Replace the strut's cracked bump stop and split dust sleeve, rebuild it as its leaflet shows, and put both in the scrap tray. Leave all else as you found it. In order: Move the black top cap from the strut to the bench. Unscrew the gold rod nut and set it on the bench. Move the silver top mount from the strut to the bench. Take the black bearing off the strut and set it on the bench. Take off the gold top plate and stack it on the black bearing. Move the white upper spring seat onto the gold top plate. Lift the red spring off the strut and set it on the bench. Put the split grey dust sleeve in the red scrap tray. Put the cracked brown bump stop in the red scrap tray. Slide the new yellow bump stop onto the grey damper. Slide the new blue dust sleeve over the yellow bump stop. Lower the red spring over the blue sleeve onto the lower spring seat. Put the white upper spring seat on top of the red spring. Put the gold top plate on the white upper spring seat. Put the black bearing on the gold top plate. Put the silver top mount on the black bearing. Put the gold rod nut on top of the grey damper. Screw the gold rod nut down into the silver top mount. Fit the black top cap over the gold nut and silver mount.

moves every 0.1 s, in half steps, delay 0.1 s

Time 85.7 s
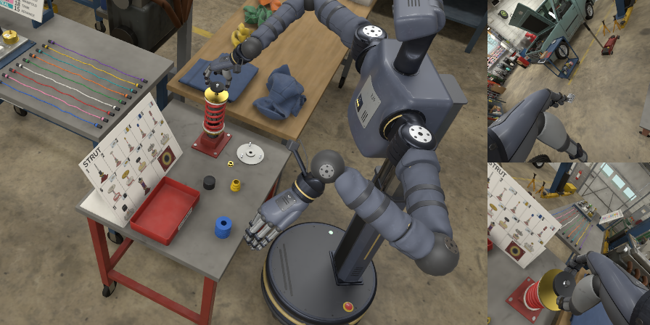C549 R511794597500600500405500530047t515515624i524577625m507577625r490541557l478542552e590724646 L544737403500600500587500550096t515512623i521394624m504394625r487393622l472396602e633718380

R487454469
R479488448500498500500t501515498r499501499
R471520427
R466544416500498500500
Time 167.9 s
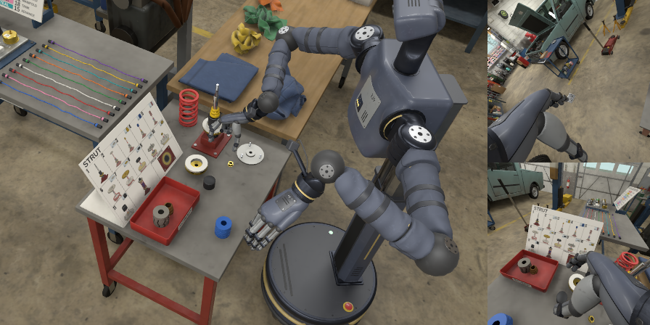C549 R520811533481588457409500542075t515502625i524591625m506592625r490540566l479539560e572756621 L544737403500600500587500550096t515512623i521394624m504394625r487393622l472396602e633718380

R511560413498480500500e484538436
R510560415498482502500e486538434
R510562415498482502500e491536431
R510562415500480500500e495534429
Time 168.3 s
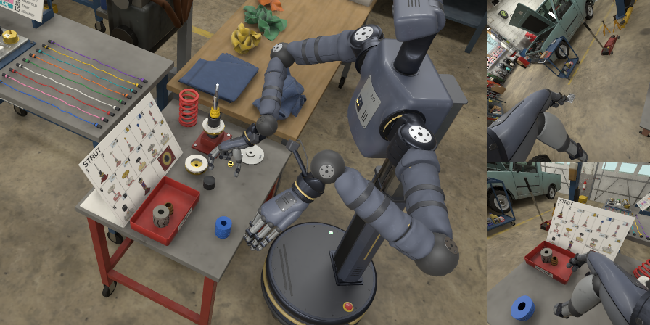C549 R522825514487588454404501528075t515502625i524591625m506592625r490540566l479539560e569765606 L544737403500600500587500550096t515512623i521394624m504394625r487393622l472396602e633718380

R510564415500480500500e497532427
R510566419498480502500e501530428
R509568425498482502500e505528426
R508562438500484500500
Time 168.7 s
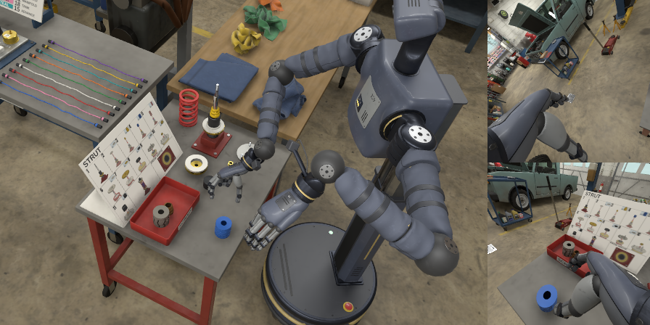C549 R525839495494588452401500513075t515502625i524591625m506592625r490540566l479539560e568772590 L544737403500600500587500550096t515512623i521394624m504394625r487393622l472396602e633718380

R504554460500488500500
R502536482
R500516496500498500500
hold
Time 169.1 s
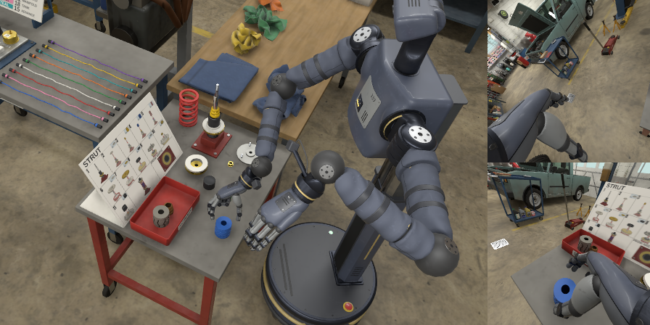C549 R526851485498588452400500504075t515502625i524591625m506592625r490540566l479539560e570777579 L544737403500600500587500550096t515512623i521394624m504394625r487393622l472396602e633718380

hold
hold
hold
R498520502
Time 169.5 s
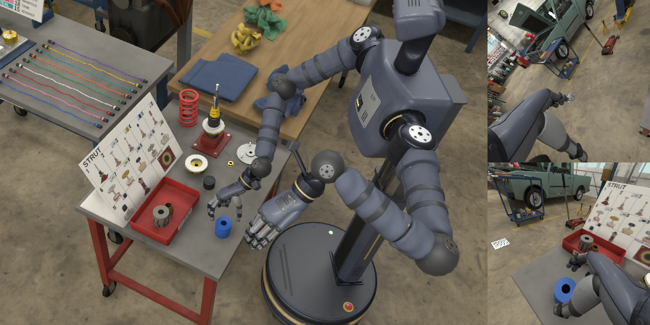C549 R526851485499588452400500503075t515502625i524591625m506592625r490540566l479539560e570777579 L544737403500600500587500550096t515512623i521394624m504394625r487393622l472396602e633718380

R496538504
R498546504
R498544502e514516479
R500536500e510512481
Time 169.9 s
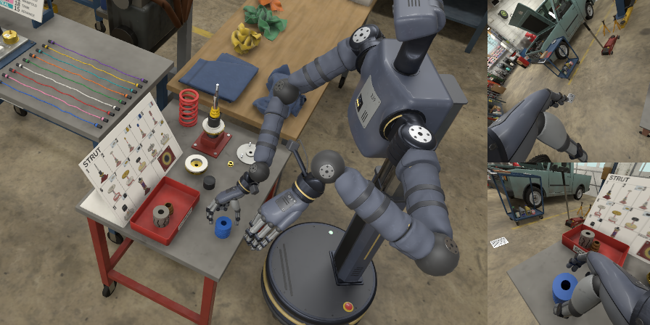C549 R525859486499588452400501503075t515502625i524591625m506592625r490540566l479539560e573779577 L544737403500600500587500550096t515512623i521394624m504394625r487393622l472396602e633718380

R500524500e509508487
R502512500e507506495
Re502502498
hold
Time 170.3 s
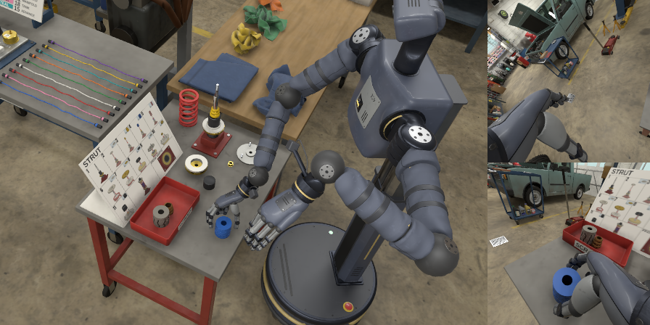C549 R525864486499588452400500503075t515502625i524591625m506592625r490540566l479539560e575781574 L544737403500600500587500550096t515512623i521394624m504394625r487393622l472396602e633718380

hold
Rt500503500i500494501m500496500
Rt500511500i500487501m500488500
Ri500487500m500488500
Rt500510500i500490500m500488500
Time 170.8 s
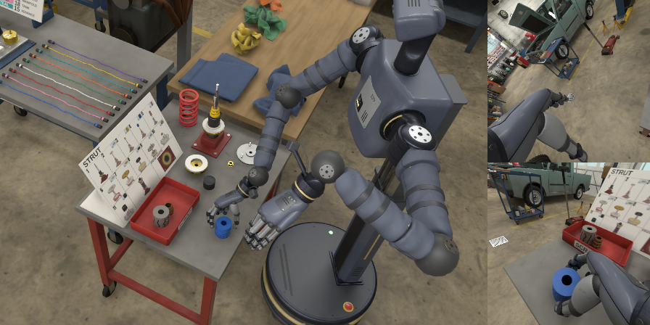C549 R525864486499588452400500503061t515508625i524583626m506585626r490540566l479539560e575781574 L544737403500600500587500550096t515512623i521394624m504394625r487393622l472396602e633718380

Rt500509500i500495500m500495500
Rt500499500i500499500m500499500
Rt501504499i500498499m500499499r500500499l500500499
Rt501508499i499495499m500496499r500500497l501500497
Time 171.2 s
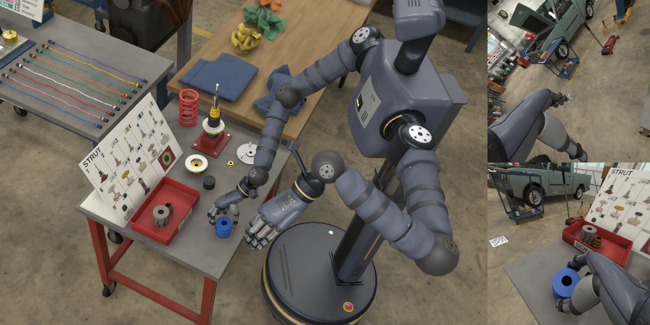C549 R525864486499588452400500503054t515510625i524579626m506580626r490540566l479539560e575781574 L544737403500600500587500550096t515512623i521394624m504394625r487393622l472396602e633718380

R500498500t501512499m500495499
R500486500r500500497
R500472502t501513499i500493499m500493499r500500497l501500497
R499458508498502500500i500492499
